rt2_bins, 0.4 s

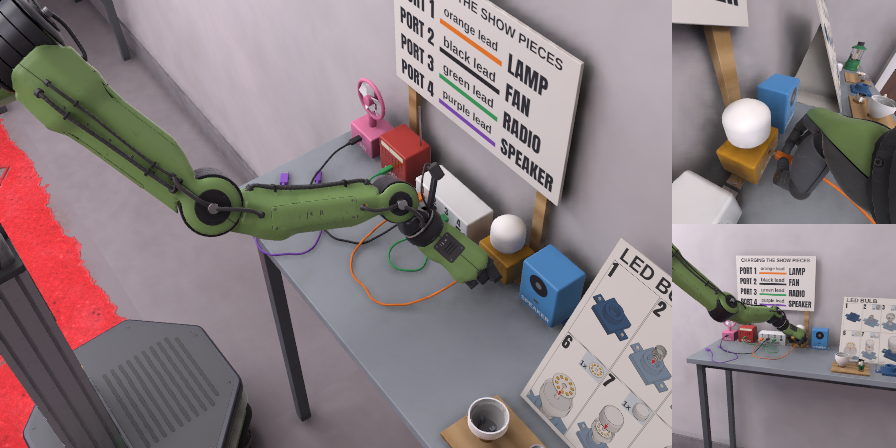R 562 -584 26, 45 3 -89, 4 -100 -1, 0, tips 19 35 106, 19 56 108, 7 45 63, -10 43 56. Base. Camera -79 -1203 1127, 34 58 -74, 81 -58 -8

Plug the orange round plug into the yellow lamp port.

0 131 129 128 130 129 128 255 128 128 128 128 128 128 128 128 128 128 128 128 128 128 128
